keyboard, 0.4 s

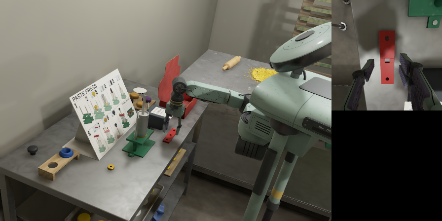R 142 830 1381, 0 100 -1, -92 0 39, 53. Base. Camera 1654, 6 46 88, 99 -13 0

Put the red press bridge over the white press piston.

> d1 f6 w2 q1
